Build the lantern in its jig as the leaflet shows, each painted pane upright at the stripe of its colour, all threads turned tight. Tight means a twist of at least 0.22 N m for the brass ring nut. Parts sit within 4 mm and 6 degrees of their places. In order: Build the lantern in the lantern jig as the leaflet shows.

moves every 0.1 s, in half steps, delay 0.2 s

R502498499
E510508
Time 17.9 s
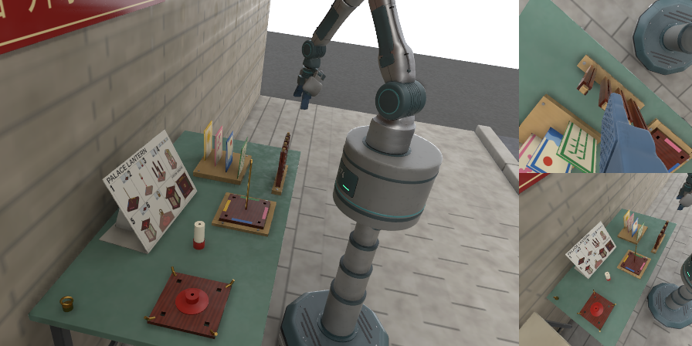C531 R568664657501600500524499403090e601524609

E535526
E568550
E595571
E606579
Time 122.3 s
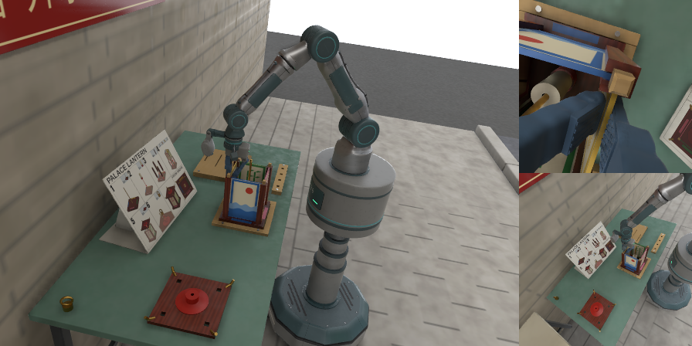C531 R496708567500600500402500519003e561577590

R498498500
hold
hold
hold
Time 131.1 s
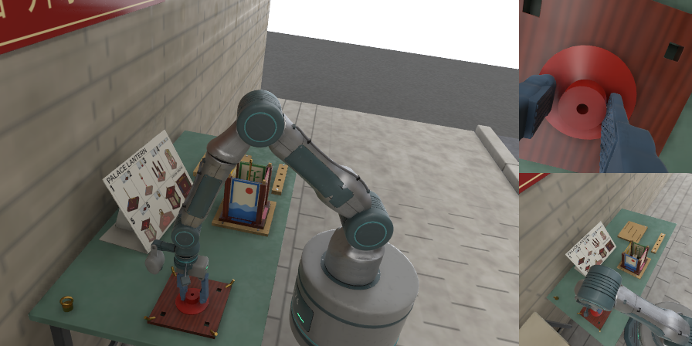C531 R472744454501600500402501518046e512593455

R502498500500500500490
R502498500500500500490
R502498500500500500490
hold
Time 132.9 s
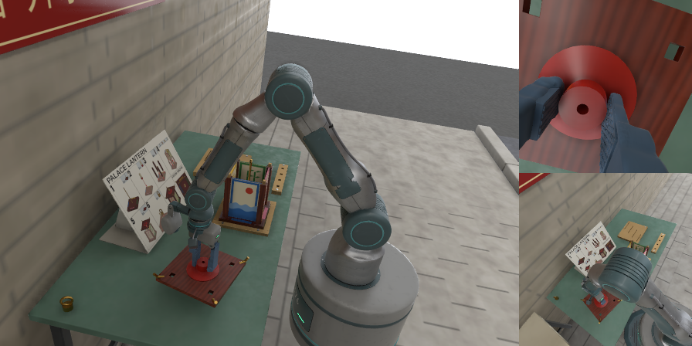C531 R480721475500600499412500548039e531576467

R538426595502542499500
R537424595503542500500
R539424594501540499500
R538424594501540499500
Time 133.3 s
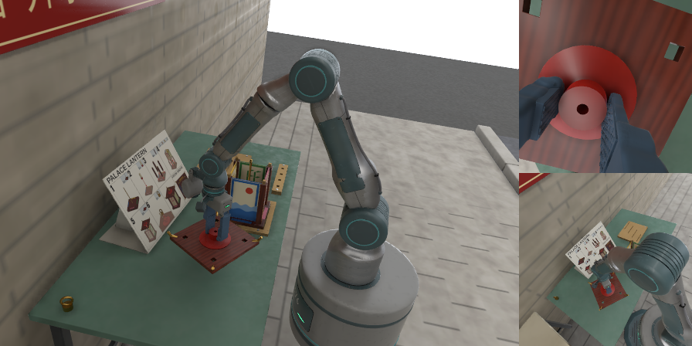C531 R487708492500600499428501570039e542570472

R536426594501542498500
R535426596503542500500
R538426597502542501500
R538424594502542501500
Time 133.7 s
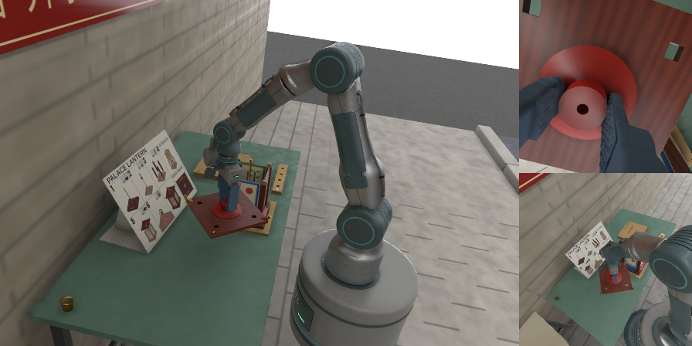C531 R494693513500600499453501588039e554565476

R537426596501542498500
R538434600501542498500
R540446603502544498500
R542472605502542500500
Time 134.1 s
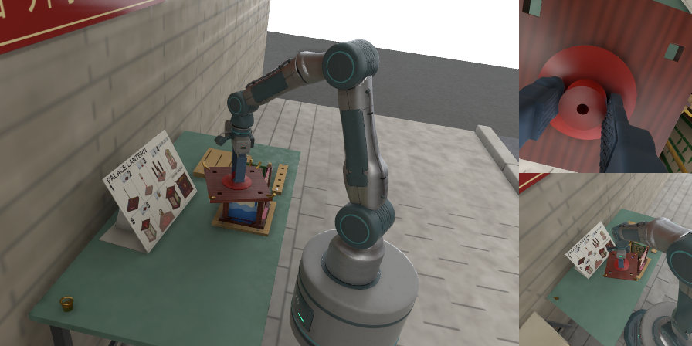C531 R503677536500600499486501599039e563563481

R540498599502540500500
R531512577502530500500
R521512552502520500500
R512504525502510500500
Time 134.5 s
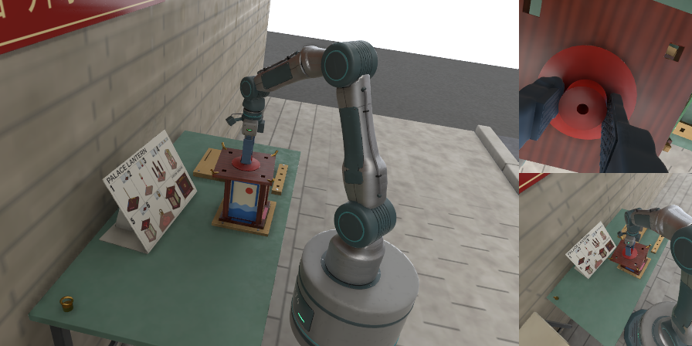C531 R511675556500600499514501599039e563566490

R505498507
hold
hold
R506496519498500500500
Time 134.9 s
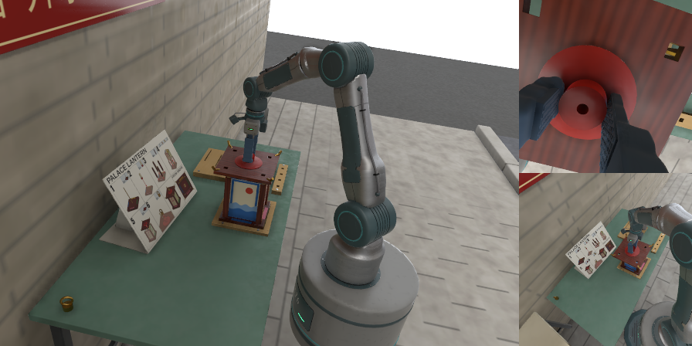C531 R512676559500600500518500598039e563567492

R509496539
R513496557498500500500
R513496561
R512500553500500500500
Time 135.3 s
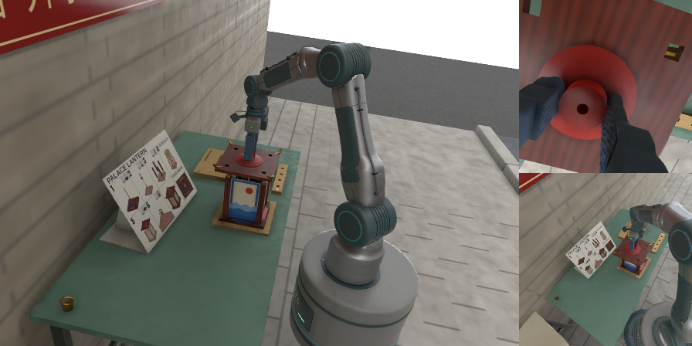C531 R513677566500600499518501598039e562569497

R509504539
R506508519500500500500
R505510503
R504510497
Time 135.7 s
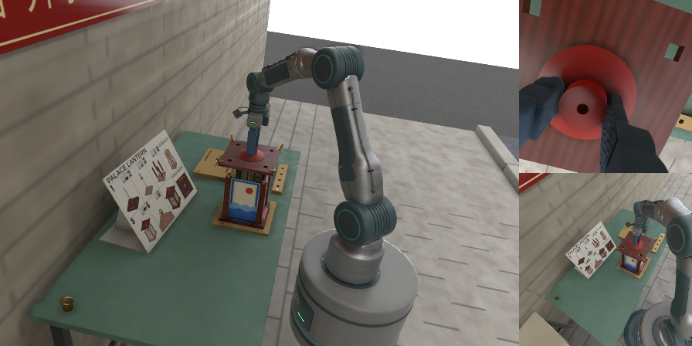C531 R514678575500600499518501598039e560573503

R504506497
R502502500
hold
hold
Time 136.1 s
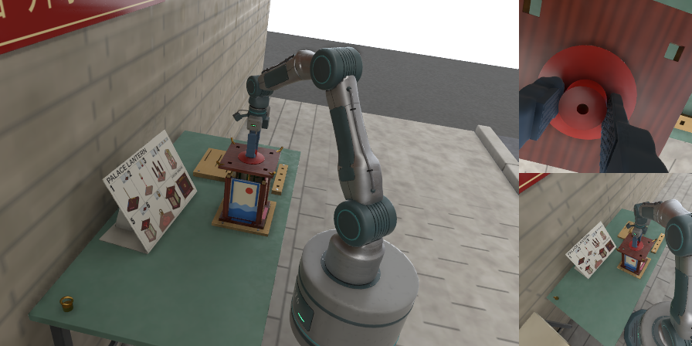C531 R514681575500600499518501598039e560573504

hold
R502508498
R502520498
R502530498
R504532497
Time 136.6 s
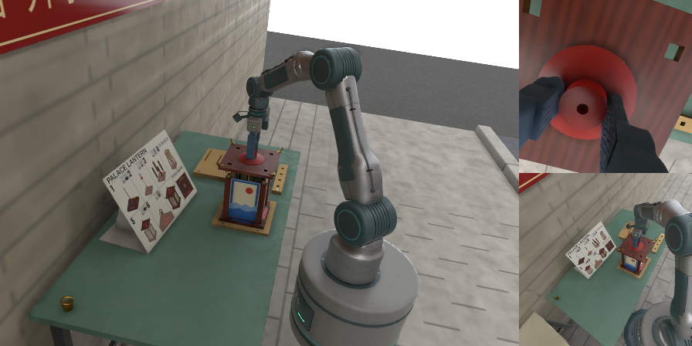C531 R514683575500600499518501598039e559574505

R502538498
R502514498
R502506498
R502506498
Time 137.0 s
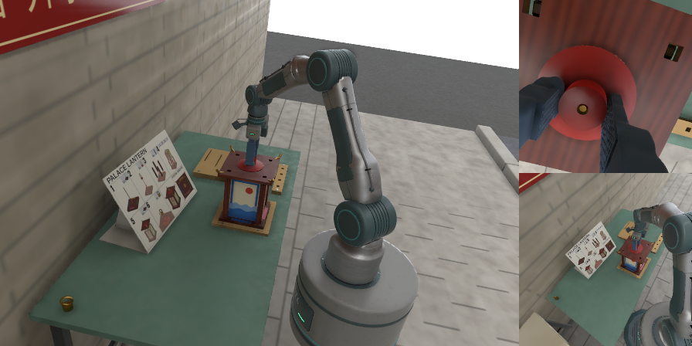C531 R514690575500600499518501598039e558576507

R502508500
R502506500
R502502498
hold
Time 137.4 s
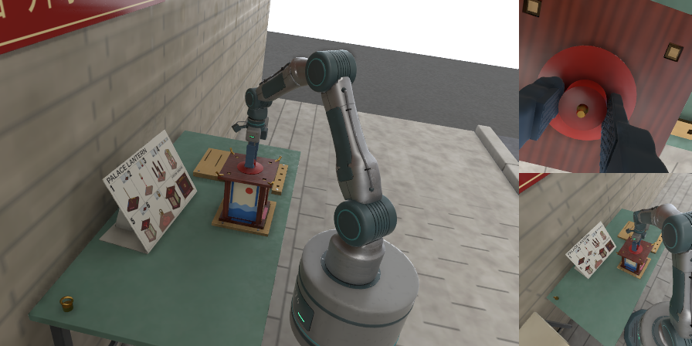C531 R514692575500600499518501598039e557577508

hold
R504498501500500500513
hold
R504498501498500498500
hold
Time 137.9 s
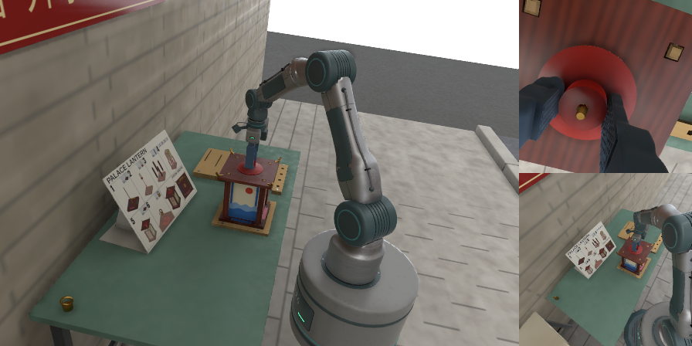C531 R514692576500600500518500598049e558577508

hold
hold
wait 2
R502474498
R499450494500500502493
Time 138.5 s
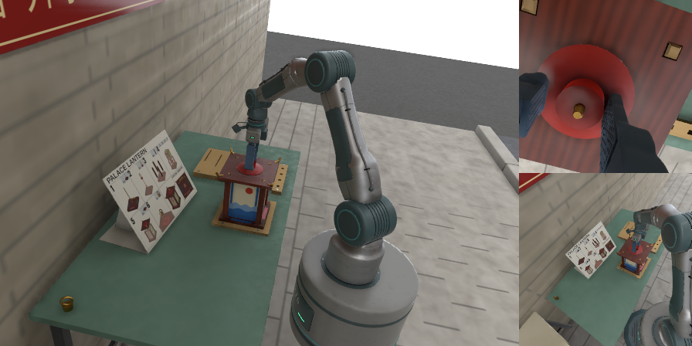C531 R515693576501600499518501598052e557577508

R484430477500498502500
R463428456500494502483
R437444432501492504500
R423466413501490504495
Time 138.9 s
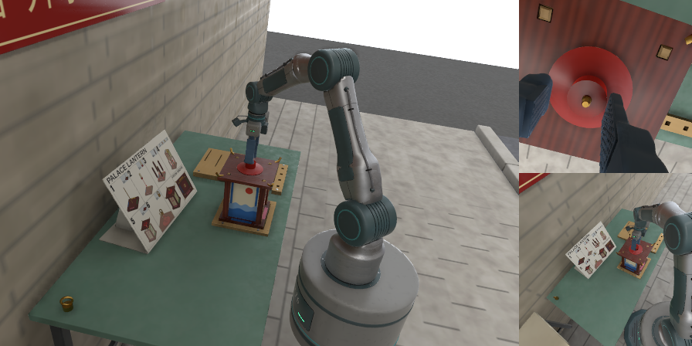C531 R512682573500600499517501599041e559573501

R415490405501490504500
R413504404499490506500
R415522407499490506500
R417532409499490508500
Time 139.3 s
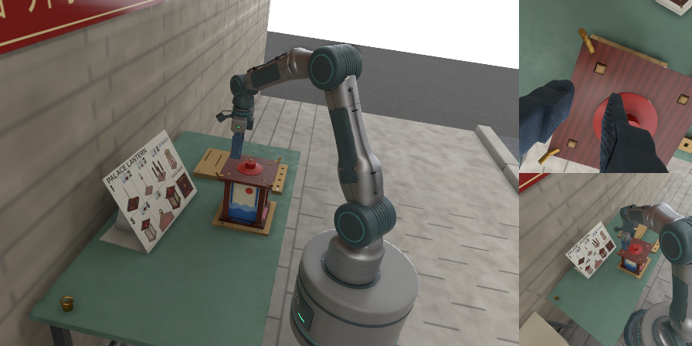C531 R497676558498600500511500599030e556570494

R419540408499490508500
R419542408500490506500
R419544407500490506500
R418544407498490508500
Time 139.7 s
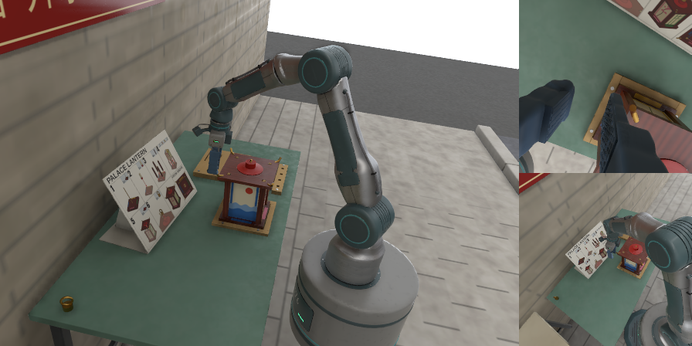C531 R477684536493600500502500600030e546572487

R420546410498490508500
R420544410498490508500
R417544409498490508500
R417544409500490506500
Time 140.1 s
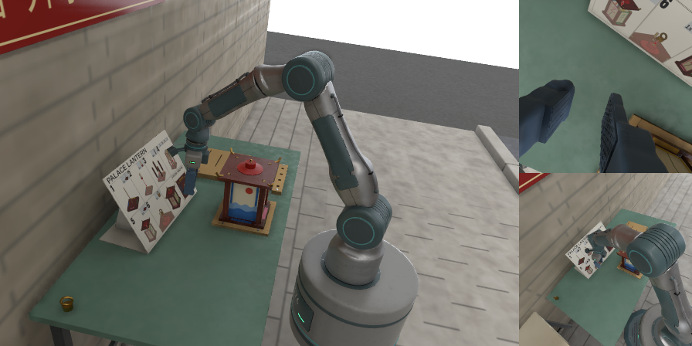C531 R459694517490599499495500600030e535576482

R419544410500490506500
R418544408499490508500
R418544408497488508500
R417544408497490508500
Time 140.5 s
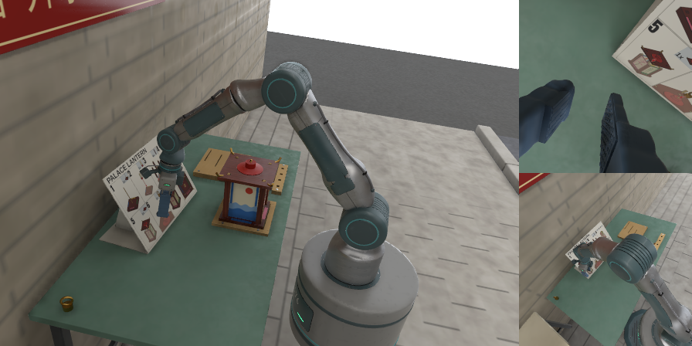C531 R441703498486599498488500599030e523584475

R417544410499490508500
R418544411499490508500
R420544409498490508500
R419544409498490508500
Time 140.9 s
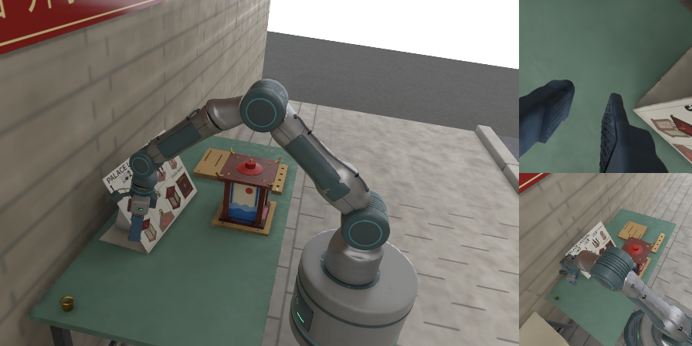C531 R426712481483599496481500598030e513592470

R418544409498490508500
R417544411498490508500
R420542414498490508500
R428538419498490508500
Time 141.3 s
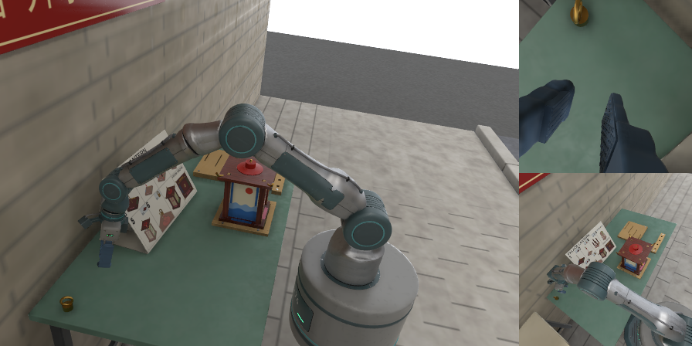C531 R406723459479598494473500596030e499611459

R444530437498492506500
R462520456
R482510479499498504500
hold
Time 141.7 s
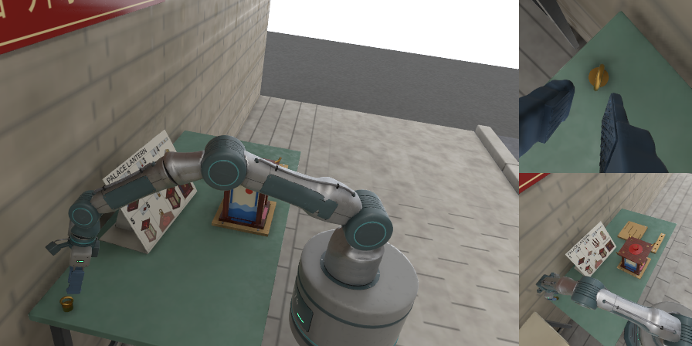C531 R393730445477597492467500594030e494625453

hold
hold
R500516506500500500494
R499534510500500500492
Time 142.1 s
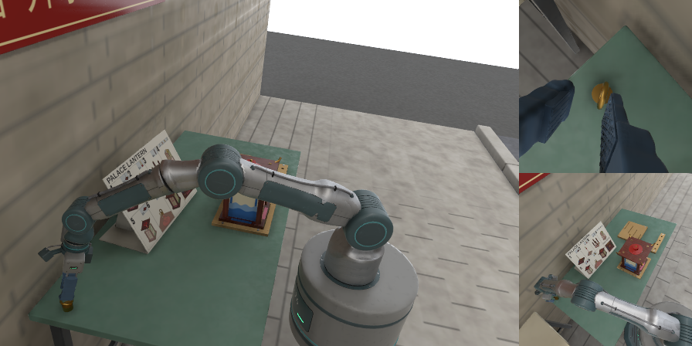C531 R390731442476597491466500594030e493628452

R495550507
R492550499499500502493
R494540492
R500522489
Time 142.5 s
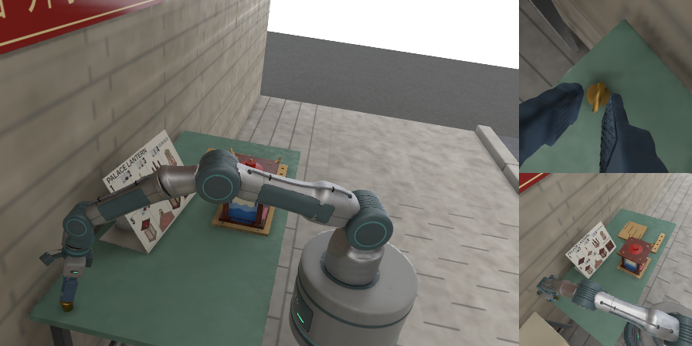C531 R389740443476597491466500594018e490637453

R503506492
hold
hold
R503498499500500500484
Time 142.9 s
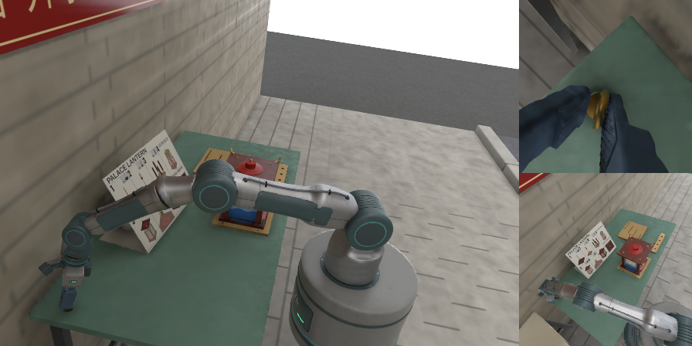C531 R388744442476597491466500594016e490639452

hold
hold
hold
hold
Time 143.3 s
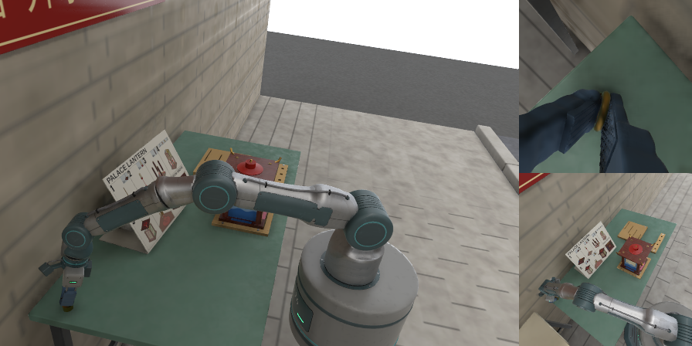C531 R388745442476597491466500594006e490640452

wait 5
R504494499
hold
hold
hold
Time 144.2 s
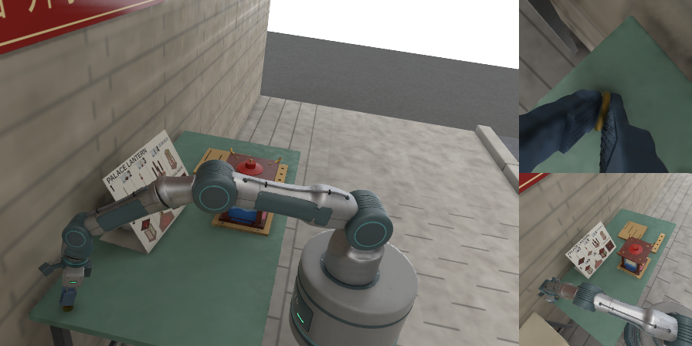C531 R388744442476597491466500594006e490639452

R510476501
R521454507500496500500
R549440524500482500500
R578442542500466500500
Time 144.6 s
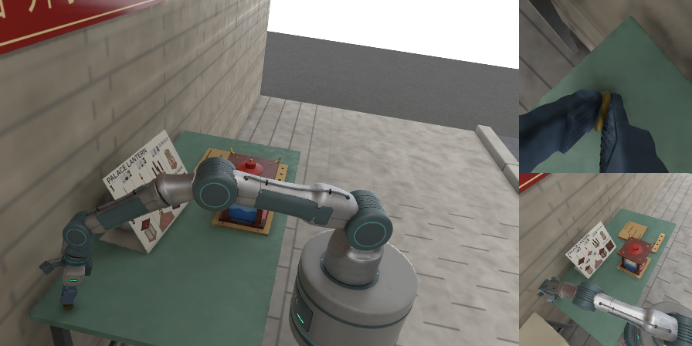C531 R389742442476597491466500594006e490637452

R599446554500456500500
R609450560501450498500
R610454562502448497500
R609454561501448498500
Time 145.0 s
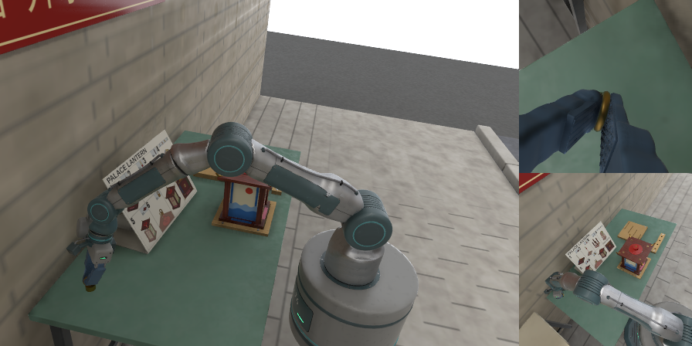C531 R406730452478596485443500582006e497616458

R611454560500448497500
R613454561500448497500
R611454560500448497500
R609454563501446497500
